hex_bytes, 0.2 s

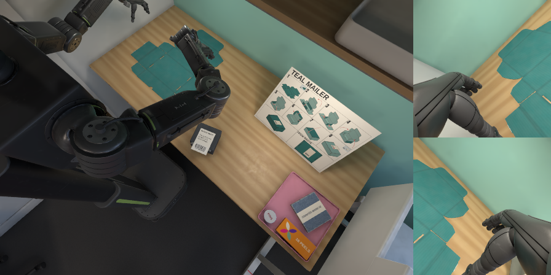R -23 722 637, -3 100 -9, 68 9 73, 81, tips 13 -10 103, 18 89 104, 3 90 105, -11 90 102, -24 88 86. L -333 722 924, -8 100 -4, -67 -8 -74, 81, tips 13 10 103, 18 -89 104, 3 -90 105, -11 -90 102, -24 -88 86. Base. Camera 1736, 1 94 34, 100 -1 0

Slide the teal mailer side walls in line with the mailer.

80B8088D78008008000008008008008008008008008008008008008008008008008077EA8D7800800800000800800800800800800800800800800800800800800800800800800
